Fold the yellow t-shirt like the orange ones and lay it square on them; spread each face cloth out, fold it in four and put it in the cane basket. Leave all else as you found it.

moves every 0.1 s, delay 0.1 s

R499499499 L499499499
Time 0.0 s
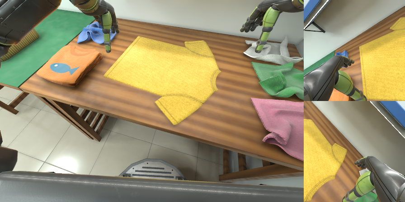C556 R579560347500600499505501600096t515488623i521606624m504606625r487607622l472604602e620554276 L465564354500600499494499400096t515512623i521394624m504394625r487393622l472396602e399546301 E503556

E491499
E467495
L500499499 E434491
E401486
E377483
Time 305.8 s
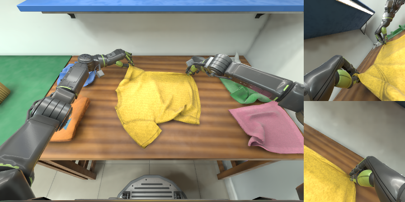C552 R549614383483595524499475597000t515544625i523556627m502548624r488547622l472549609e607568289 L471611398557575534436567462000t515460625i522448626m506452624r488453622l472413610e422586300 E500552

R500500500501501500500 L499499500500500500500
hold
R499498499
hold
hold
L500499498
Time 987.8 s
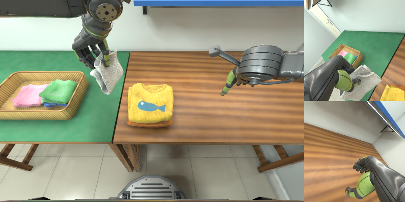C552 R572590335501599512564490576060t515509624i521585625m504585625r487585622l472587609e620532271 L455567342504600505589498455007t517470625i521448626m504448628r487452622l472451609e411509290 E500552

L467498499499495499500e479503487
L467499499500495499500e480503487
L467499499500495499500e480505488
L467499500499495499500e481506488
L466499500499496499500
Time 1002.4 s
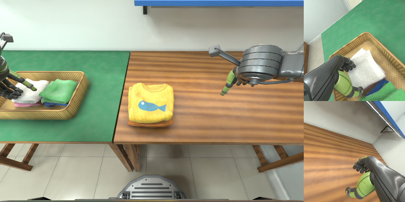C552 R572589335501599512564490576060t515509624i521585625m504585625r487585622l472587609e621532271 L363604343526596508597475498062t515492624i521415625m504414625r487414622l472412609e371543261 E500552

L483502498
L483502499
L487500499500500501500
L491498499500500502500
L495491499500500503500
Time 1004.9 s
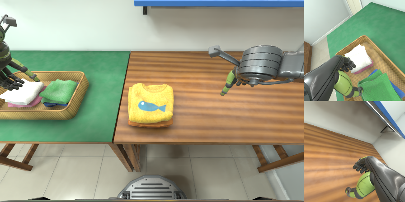C552 R572590335501599512564490576060t515509624i521585625m504585625r487585622l472587609e621532271 L376590343522597509598478498062t515492624i521415625m504415625r487414622l472412609e373539263 E500552

hold
hold
hold
L505499499500500499500
L510499499
L515499500500500499500
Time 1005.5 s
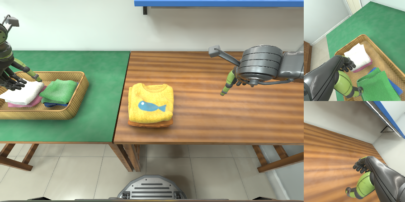C552 R572590335501599512564490576060t515509624i521585625m504585625r487585622l472587609e621532271 L379590343523597509597477498062t515492624i521415625m504415625r487414622l472412609e373539264 E500552

L518500500e504495507
L519501499499500499500
L517502499
L515503499500500498500
L513504498
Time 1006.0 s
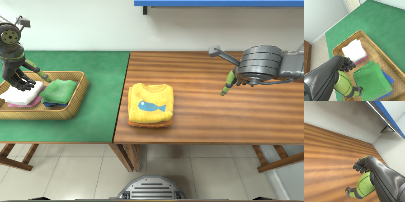C552 R572590335501599512564490576060t515509624i521585625m504585625r487585622l472587609e621532271 L388592343525597508597475499062t515492624i521415625m504415625r487414622l472412609e374537266 E500552

L511504499
L509504499
L507505499500500499500
L504506499
R500499499 L502507499
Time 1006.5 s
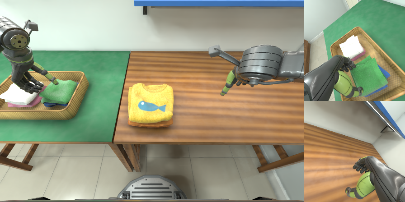C552 R572590335501599512564490576060t515509624i521585625m504585625r487585622l472587609e621532271 L393595343526596508597474499062t515492624i521415625m504415625r487414622l472412609e375538268 E500552

L501508499
L499511498
L498513498
L497514498
L497513498
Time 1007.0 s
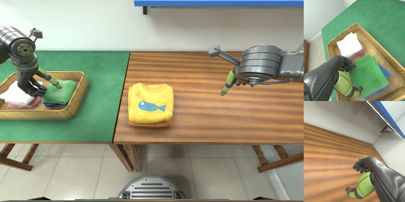C552 R572590335501599512564490576060t515509624i521585625m504585625r487585622l472587609e621532271 L392601343526596508596474499062t515492624i521415625m504415625r487414622l472412609e375540268 E500552

L497510498
L497505499
L498500499
L500495499
L501490499500500501500e501494500
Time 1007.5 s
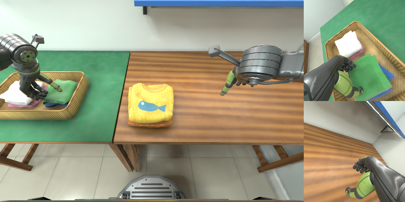C552 R572590335501599512564490576060t515509624i521585625m504585625r487585622l472587609e621532271 L391605343526596508596474499062t515492624i521415625m504415625r487414622l472412609e374541267 E500552

L500487498
L500484499
L500484499500500501500
L500486500
L500490499
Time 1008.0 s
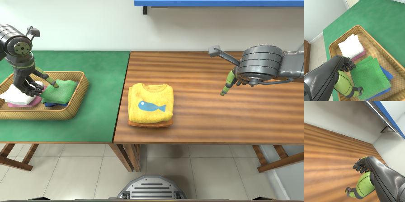C552 R572589335501599512564490576060t515509624i521585625m504585625r487585622l472587609e621532271 L391598342525597508597475499062t515492624i521415625m504415625r487414622l472412609e374539267 E500552

L500494499
hold
hold
hold
L502491498500501502500
L503483496500503504500
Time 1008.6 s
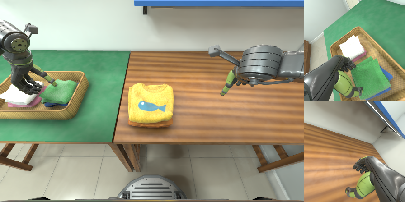C552 R572589335501599512564490576060t515509624i521585625m504585625r487585622l472587609e621532271 L390596342524597508597476499062t515492624i521415625m504415625r487414622l472412609e374538267 E500552

L505476495500505506500
L506472494500506507500
L507471493500508507500e501488496
L507473493500509507500
L507477492501509506500
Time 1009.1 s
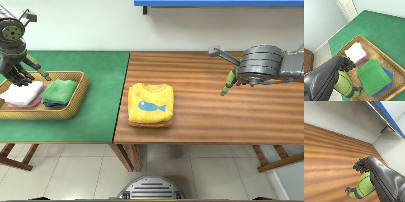C552 R572589335501599512564490576060t515509624i521585625m504585625r487585622l472587609e621532271 L393583340514599506598487487062t515492624i521415625m504415625r487414622l472412609e375534266 E500552

L508479492501510505500
L508481491501510505500
L508483491501511505500
L508485492501511504500
L507488493501510503500
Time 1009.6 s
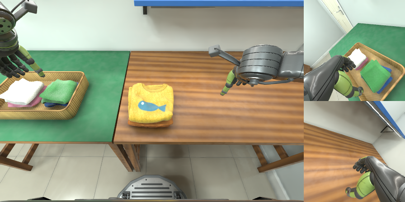C552 R572589335501599512564490576060t515509624i521585625m504585625r487585622l472587609e621532271 L396572336505600506595497468062t515492624i521415625m504415625r487414622l472412609e374532263 E500552

L505492495501507502500
L504495496501505501500
hold
L501498498500501500500
L500499499
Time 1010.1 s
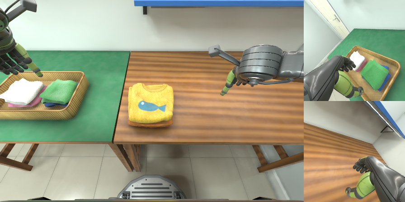C552 R572589335501599512564490576060t515509624i521585625m504585625r487585622l472587609e621532271 L398570334503600507591500458062t515492624i521415625m504415625r487414622l472412609e373532260 E500552

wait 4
L500500499
hold
L500499499
hold
hold
E494498
E474492
E444483
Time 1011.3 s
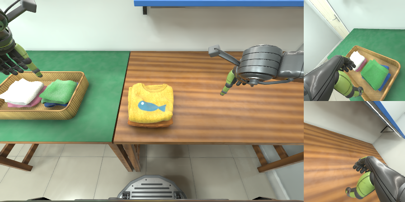C552 R571589335501599512564490577060t515509624i521585625m504585625r487585622l472587609e621532272 L398570333503600507591500459062t515492624i521415625m504415625r487414622l472412609e373532259 E500551

E412473
E383464
E362458
E350454
E349454
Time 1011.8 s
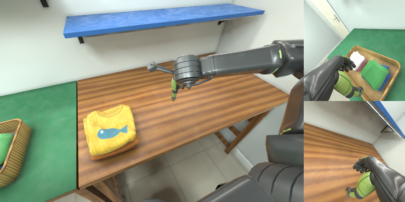C543 R514593354496599511522490597060t515509624i521585625m504585625r487585622l472587609e587535320 L361573274499600507600500505062t515492624i521415625m504415625r487414622l472412609e372536196 E473543

E359456
E379462
E408471
E443482
hold
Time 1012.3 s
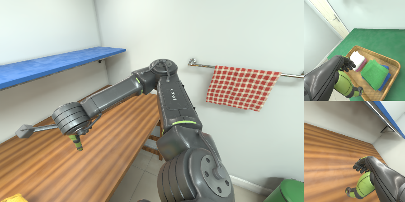C530 R426598331489599506452490587060t515509624i521585625m504585625r487585622l472587609e503540354 L364579169495600505572500570062t515492624i521415625m504415625r487414622l472412609e424541118 E431530

hold
hold
hold
hold
hold
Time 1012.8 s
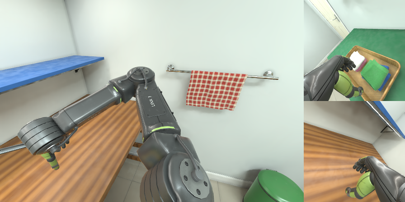C529 R416599323489599504444490582060t515509624i521585625m504585625r487585622l472587609e490541353 L370579155494600504564500577062t515492624i521415625m504415625r487414622l472412609e435542111 E426529

hold
hold
hold
hold
hold
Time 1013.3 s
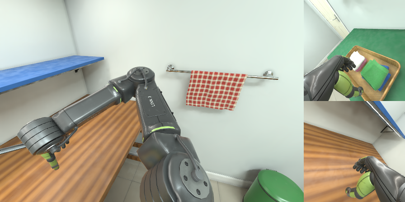C529 R416599323489599504443490582060t515509624i521585625m504585625r487585622l472587609e490541353 L370579155494600504564500577062t515492624i521415625m504415625r487414622l472412609e435542111 E426528

done
